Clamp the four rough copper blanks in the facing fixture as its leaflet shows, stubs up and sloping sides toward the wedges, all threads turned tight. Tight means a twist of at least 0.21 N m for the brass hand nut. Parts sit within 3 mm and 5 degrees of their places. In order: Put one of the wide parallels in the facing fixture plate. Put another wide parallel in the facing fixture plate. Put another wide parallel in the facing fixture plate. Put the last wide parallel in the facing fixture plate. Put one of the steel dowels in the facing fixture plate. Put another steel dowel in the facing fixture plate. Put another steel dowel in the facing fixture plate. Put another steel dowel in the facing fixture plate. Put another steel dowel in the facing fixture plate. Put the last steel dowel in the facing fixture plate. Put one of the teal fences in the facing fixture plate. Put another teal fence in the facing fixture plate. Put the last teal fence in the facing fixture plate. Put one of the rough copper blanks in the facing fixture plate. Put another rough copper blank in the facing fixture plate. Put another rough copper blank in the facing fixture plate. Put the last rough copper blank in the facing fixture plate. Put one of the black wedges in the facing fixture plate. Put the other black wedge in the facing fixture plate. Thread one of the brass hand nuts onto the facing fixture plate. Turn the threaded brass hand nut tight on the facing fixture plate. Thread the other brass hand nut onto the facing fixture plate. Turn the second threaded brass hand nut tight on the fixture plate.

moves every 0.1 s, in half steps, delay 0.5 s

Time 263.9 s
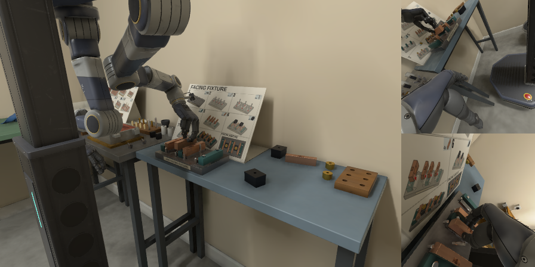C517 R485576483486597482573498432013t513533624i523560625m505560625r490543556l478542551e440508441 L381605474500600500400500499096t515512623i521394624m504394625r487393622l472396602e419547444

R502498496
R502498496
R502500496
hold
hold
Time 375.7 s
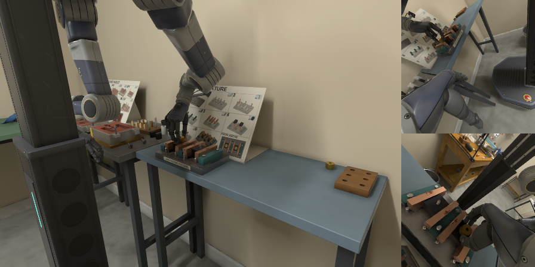C517 R477576485500600500456500410030t515524624i524569625m506570625r490540566l478540559e504512439 L380592474500600500400500499096t515512623i521394624m504394625r487393622l472396602e419535444

R500500496500502500500t500504500i500496500m500495500
R500500496500504500500t500501500i500499500m500499500
Rt501510498i499496499m500496498r500501498l501500499
R500500498500506500500t502518494i499492497m500492496r500500497l501500497
R500500496500538500500t502522493i499491497m499491496
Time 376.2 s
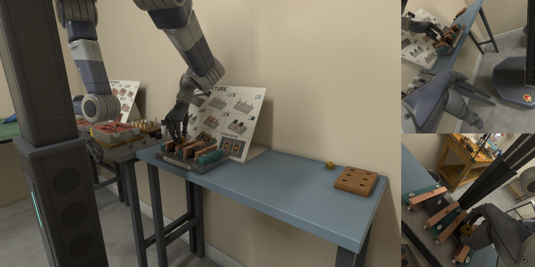C517 R477576485500600500456500410025t515527624i524566625m506567625r490540566l478540559e504511440 L380592474500600500400500499096t515512623i521394624m504394625r487393622l472396602e419535444

R498500496502578500500t502520493r500500497
R498498496502598500500t502521493i498491497m499489496r500500497l500500498
R498498496500604500500l500500498e521554413
R498498496500604500500r500500497l500501498
R498498498500604500500
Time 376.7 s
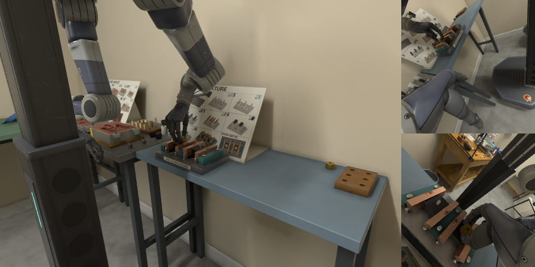C517 R477576485500600499450500414019t515529624i524563625m507564625r490540564l479540557e504512440 L380592474500600500400500499096t515512623i521394624m504394625r487393622l472396602e419535444

R498498498500604500500m500490496r500501497l500501498
R498498498500604500500
R498498498500604500500t502519494i499492498l500501498
R498498498500604498500r499501499l500501498
R498500498500602498500t502518494m500491497r499501499
